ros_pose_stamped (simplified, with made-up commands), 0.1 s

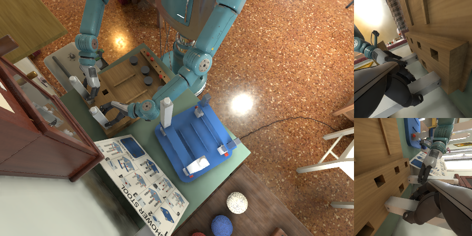R 712 19 874, 66 -9 -74, 14 99 0, 28, tips 15 25 125, 21 68 126, 4 67 126. L 732 173 871, 92 -13 -37, 14 99 0, 29, tips 15 -24 125, 21 -68 126, 4 -68 126. Base. Camera 738 549 1732, -27 -18 -95, -71 70 7
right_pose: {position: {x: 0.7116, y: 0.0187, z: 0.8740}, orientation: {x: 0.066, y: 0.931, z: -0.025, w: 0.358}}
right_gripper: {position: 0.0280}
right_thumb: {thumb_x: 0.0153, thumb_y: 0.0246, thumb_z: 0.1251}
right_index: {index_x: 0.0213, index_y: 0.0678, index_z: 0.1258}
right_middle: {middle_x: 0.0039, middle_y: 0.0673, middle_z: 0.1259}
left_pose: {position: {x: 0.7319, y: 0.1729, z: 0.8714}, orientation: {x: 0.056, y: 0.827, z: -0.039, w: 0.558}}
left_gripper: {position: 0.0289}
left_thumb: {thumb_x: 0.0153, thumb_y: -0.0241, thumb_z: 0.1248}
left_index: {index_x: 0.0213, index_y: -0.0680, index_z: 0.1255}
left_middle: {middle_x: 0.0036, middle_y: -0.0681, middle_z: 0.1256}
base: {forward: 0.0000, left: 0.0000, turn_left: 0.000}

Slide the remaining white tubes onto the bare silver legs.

right_pose: {position: {x: 0.7116, y: 0.0186, z: 0.8737}, orientation: {x: 0.065, y: 0.931, z: -0.025, w: 0.358}}
right_gripper: {position: 0.0126}
right_thumb: {thumb_x: 0.0158, thumb_y: 0.0363, thumb_z: 0.1215}
right_index: {index_x: 0.0208, index_y: 0.0588, index_z: 0.1233}
right_middle: {middle_x: 0.0039, middle_y: 0.0653, middle_z: 0.1248}
left_pose: {position: {x: 0.7320, y: 0.1735, z: 0.8711}, orientation: {x: 0.056, y: 0.827, z: -0.039, w: 0.558}}
left_gripper: {position: 0.0113}
left_thumb: {thumb_x: 0.0169, thumb_y: -0.0455, thumb_z: 0.1182}
left_index: {index_x: 0.0203, index_y: -0.0558, index_z: 0.1216}
left_middle: {middle_x: 0.0042, middle_y: -0.0624, middle_z: 0.1231}
base: {forward: 0.0000, left: 0.0002, turn_left: 0.000}
